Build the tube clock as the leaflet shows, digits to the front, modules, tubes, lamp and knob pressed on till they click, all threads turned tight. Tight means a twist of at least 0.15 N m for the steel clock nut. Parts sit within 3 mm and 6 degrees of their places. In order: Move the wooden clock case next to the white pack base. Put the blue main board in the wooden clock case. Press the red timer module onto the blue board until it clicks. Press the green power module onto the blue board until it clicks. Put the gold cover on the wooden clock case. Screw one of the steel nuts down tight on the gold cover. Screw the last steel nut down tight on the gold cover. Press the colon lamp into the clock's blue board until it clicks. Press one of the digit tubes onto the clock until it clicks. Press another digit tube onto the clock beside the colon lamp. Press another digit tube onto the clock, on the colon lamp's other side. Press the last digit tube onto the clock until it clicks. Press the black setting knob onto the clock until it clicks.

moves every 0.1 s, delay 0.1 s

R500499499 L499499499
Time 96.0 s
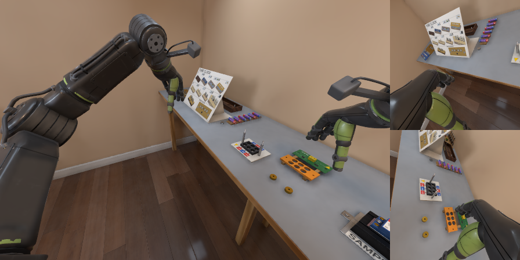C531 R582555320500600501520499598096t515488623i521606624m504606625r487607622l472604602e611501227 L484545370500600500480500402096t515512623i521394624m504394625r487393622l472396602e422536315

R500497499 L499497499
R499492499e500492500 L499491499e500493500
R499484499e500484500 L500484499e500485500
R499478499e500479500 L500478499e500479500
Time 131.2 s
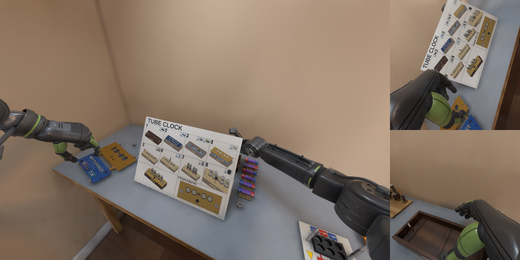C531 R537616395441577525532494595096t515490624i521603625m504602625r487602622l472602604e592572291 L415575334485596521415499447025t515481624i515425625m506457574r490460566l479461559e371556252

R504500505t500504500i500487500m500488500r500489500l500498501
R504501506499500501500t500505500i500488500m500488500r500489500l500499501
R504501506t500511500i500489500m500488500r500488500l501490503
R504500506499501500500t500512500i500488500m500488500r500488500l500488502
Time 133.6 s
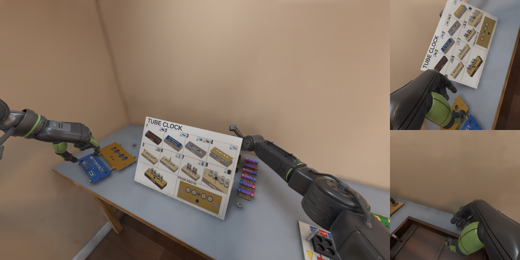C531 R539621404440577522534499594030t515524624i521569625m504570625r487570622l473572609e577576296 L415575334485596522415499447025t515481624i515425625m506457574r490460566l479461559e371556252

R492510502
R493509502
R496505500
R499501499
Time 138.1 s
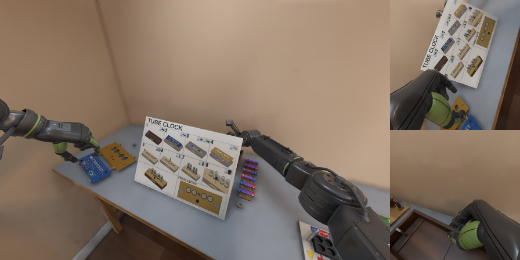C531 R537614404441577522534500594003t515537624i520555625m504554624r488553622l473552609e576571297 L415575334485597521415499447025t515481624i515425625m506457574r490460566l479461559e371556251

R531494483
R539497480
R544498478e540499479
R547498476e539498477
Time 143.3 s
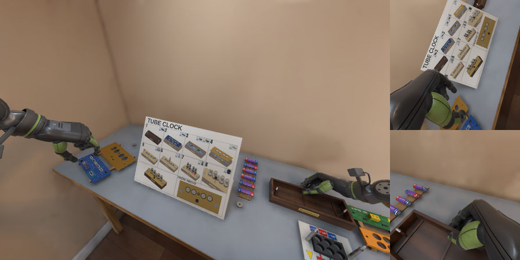C531 R615626344436576511524506597004t515536625i520555626m505554625r488552622l473552609e631575241 L415574334485596522415498447025t515481624i515425625m506457574r490460566l479461559e370556252

Rt500490499i500512499m500512500r500515500l500518500
Rt500488500i501512500m500512501r500512500
Rt500492500i501509500r500508500
Rr500508500l499508500
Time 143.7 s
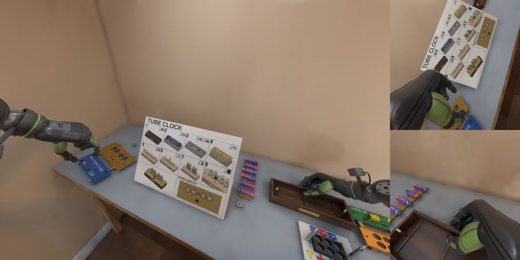C531 R615626344436576511524507597023t515527624i520566625m505565625r488564621l473565609e632575241 L415574334485596522415499447025t515481624i515425625m506457574r490460566l479461559e370556252

Rr500508500l500505500
Rr500508500l499505500
hold
hold
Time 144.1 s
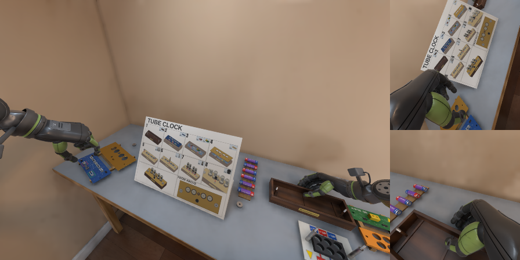C531 R615626344436576511524507597030t515524625i520569625m505569625r488571621l473573609e632575241 L415574334485596522415499447025t515481624i515425625m506457574r490460566l479461559e370556253

hold
Rr499501501l499500500
R504496499r499500501
R510489498r499499501l499499500
R513483498r500498500l500498500
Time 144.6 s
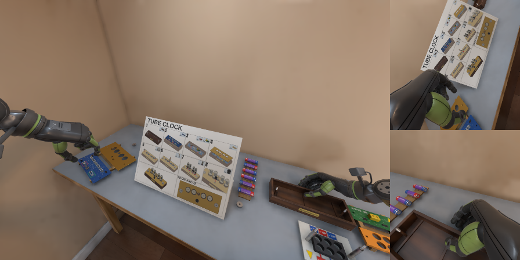C531 R616625344436576511525507597030t515524625i520569625m505569626r487573622l472574609e632575241 L415574334485596522415499447025t515481624i515425625m506457574r490460566l479461559e370556252

R512481498r500497500
R511478498
R510473498
R508472498
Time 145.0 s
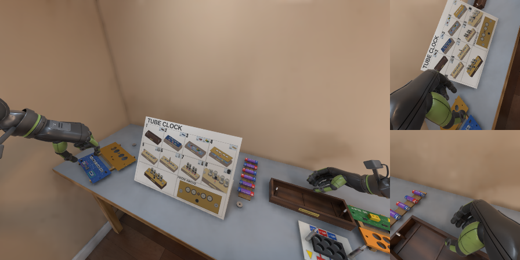C531 R621616343436576511524507597030t515524625i520569625m505569626r487570622l472572609e632573240 L415574334485596522415498447025t515481624i515425625m506457574r490460566l479461559e370556252

R506474499
R503481499
hold
hold
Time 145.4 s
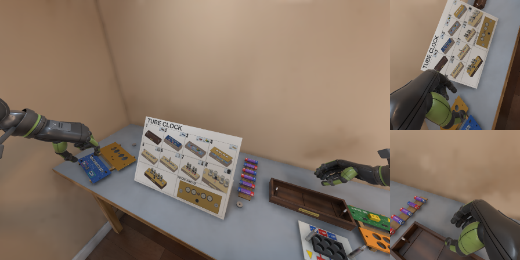C531 R623607342436576511524507597030t515524625i520569625m505569626r487570622l472572609e633569240 L415574334485596522415498447025t515481624i515425625m506457574r490460566l479461559e370556252

hold
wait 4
R500500500
Rt500496501i500506502m500496497r501498499
Rt499484502i498518502m500482484r501486491l502492498
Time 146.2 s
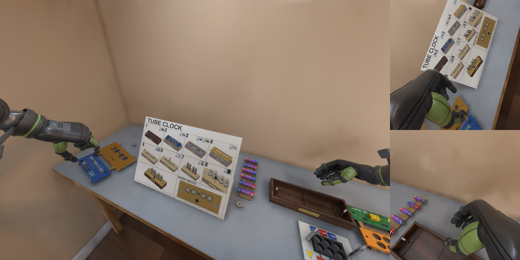C531 R623608343436576511524507597031t515524625i520570625m505569625r487570622l472572609e633569240 L415574334485596522415498447025t515481624i515425625m506457574r490460566l479461559e370556252

Rt500472500i496529500m501477468r502471472l505476488
Rt500469498i495529497m502481458r502474457l507468469
Ri496519496m502491469r502485456l505476460
Rt500489497m501497483r501496474l502490466
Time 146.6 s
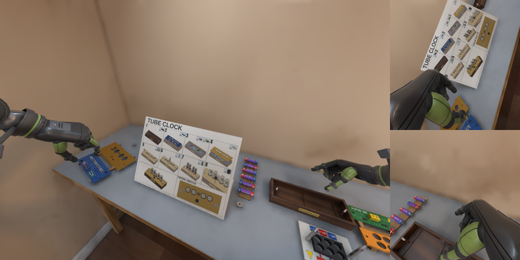C531 R623608343436576511524507597063t515495625i516601625m506544587r489540587l478543589e633569240 L415574334485596522415498447025t515481624i515425625m506457574r490460566l479461559e370556252

Rt500496499m500499494r500500488l500499480
Rm500500495r500501496
Rr500501497l500500496
R497498498500499499500t500512502i500494502m500501498
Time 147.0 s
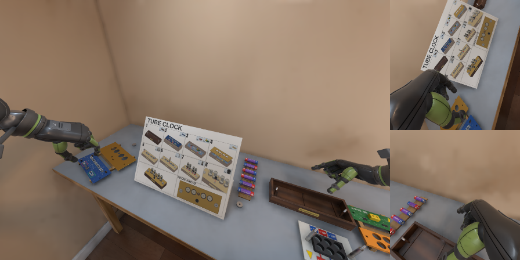C531 R623608343436576511524507597072t515488623i515605624m506543576r490540567l479539561e633569240 L415574334485596522415498447025t515481624i515425625m506457574r490460566l479461559e370556252

R484495494500498497500t500516501i500489502
R470491489501496495500t500515499i500488501
R460488484501494494500t500510495i500489498
R454487482501492493500t500510489i500491492
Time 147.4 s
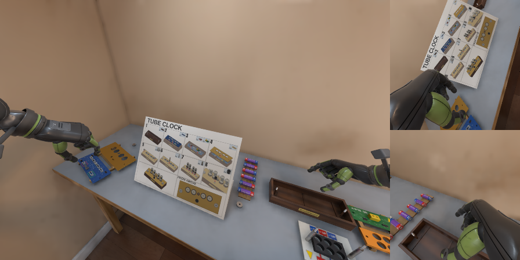C531 R614605339440580508520505598050t515504624i515593626m506544575r490540566l479539560e634568237 L415574334485596522415498447025t515481624i515425625m506457574r490460566l479461559e370556252

R452487482501492493500t501511484i501487483e503488489
R453488482501493493500t501510486i501489484e502489493
R452487482501492493500t501511492i501490490
R452488482500492493500t501510497i501490497
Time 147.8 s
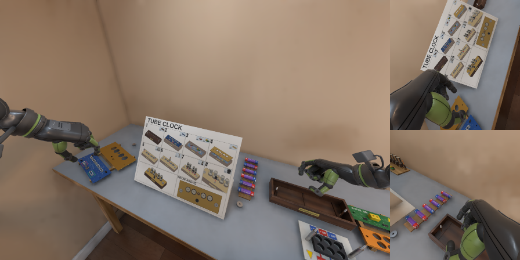C531 R594600331449586504510501600029t516517608i516578609m506544575r490540566l479539560e635563232 L415574334485596522415498447025t515481624i515425625m506457574r490460566l479461559e370556253

R452488483500492493500t501512500i501488500
R452488483501492493500t501508500i502488500
R451488484501491492500i501495500
R451489485501491491500t500502500i500496500
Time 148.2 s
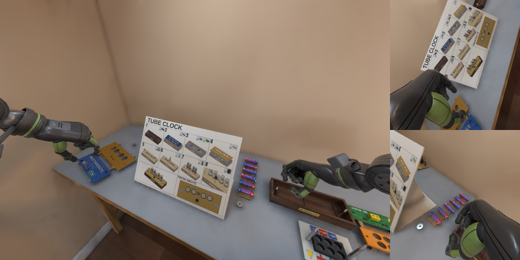C531 R573595324459591499498500600011t517529607i518565608m506544575r490540566l479539560e635562235 L415574334485596522415499447025t515481624i515425625m506457574r490460566l479461559e370556253

R450492487501491491500t500497499i500498499
R449493489501491492500t500500498i501492497m500500498r500500498l500501498
R449495491500492493500t500502500i500499500m500500499r500500499l500500499e484493544
R449497493500493493500m499500500r500500501e477491549
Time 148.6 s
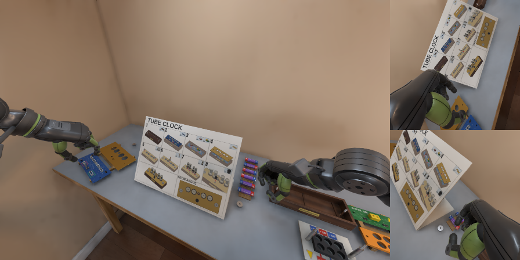C531 R551592318472596496484500599008t517529606i518560607m506544574r490540565l478539559e631561249 L415574334485596522415498447025t515481624i515425625m506457574r490460566l479461559e371556253

R448499495501493493500t500503499i500499499m500500501r500500501e470492552
R448501497501493493500t500501500i500501500e466494551
R449503499501493494500e460492548
R449504500501493494500
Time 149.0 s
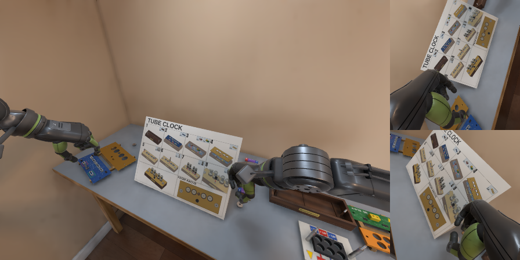C531 R528593316483598494474501597005t517532606i518560607m506544574r490540566l478539559e619558271 L415574334485596521415498447025t515481624i515425625m506457574r490460566l479461559e371556252

R449505501501493493500
R449505502501493493500
R450505502501493493500
R453505502501493494500
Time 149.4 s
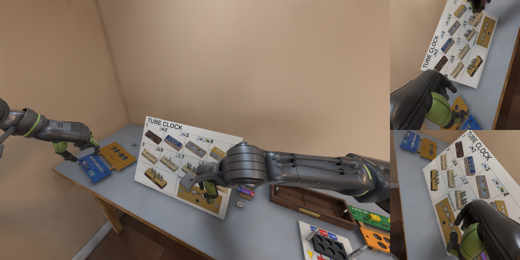C531 R506595317495600494464504593006t517532606i518562607m506544574r490540566l478539559e598554289 L415574334485596521415498447025t515481624i515425625m506457574r490460566l479461559e371556252

R461504501501494495500
R473502501501496496500e469492510
R487500500501498498500e482495505
R497499499e494500502
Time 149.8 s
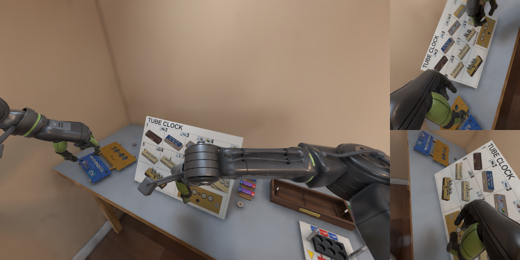C531 R491597318503600495458506590006t517532606i518562607m506544574r490540566l478539559e579552297 L415574334485596522415499447025t515481624i515425625m506457574r490460566l479461559e371556252

Re500499500
hold
hold
hold
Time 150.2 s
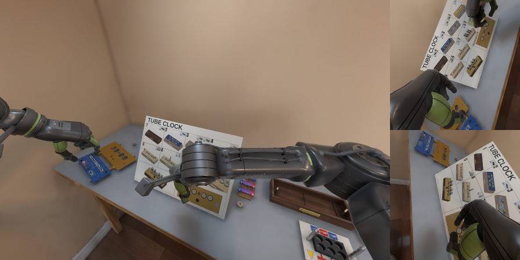C531 R491597318503600495457506590006t517532606i518562607m506544574r490540566l478539559e578551297 L415574334485596522415499447025t515481624i515425625m506457574r490460566l479461559e371556253

hold
hold
R502499499
hold
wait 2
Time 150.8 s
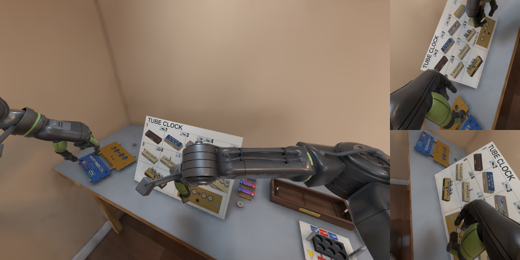C531 R491597318503600495457506590006t517532606i518562607m506544574r490540566l478539559e578551297 L415574334485596522415499447025t515481624i515425625m506457574r490460566l479461559e371556253

B501503502
B502509507
B505518515
B507528522
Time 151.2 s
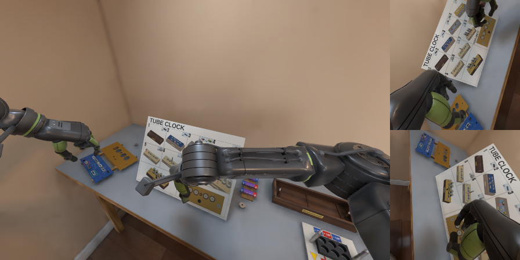C531 R490597318503600495457505590006t517532606i518562607m506544574r490540566l478539559e578551297 L415574334484596522415498447025t515481624i515425625m506457574r490460566l479461559e371556253

B509536528
B510543534
B512548539
B512552542
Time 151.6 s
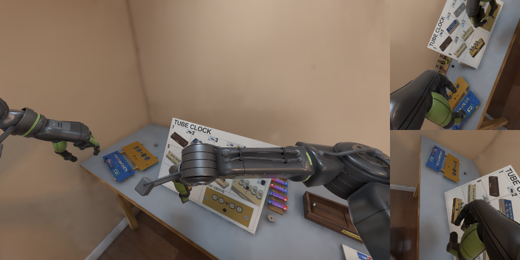C531 R490597318503600495457506590006t517532606i518562607m506544574r490540566l478539559e581551295 L415574334485596521415498447025t515481624i515425625m506457574r490460566l479461559e373556253

B513555543
B513556545
B513556545
B512553543
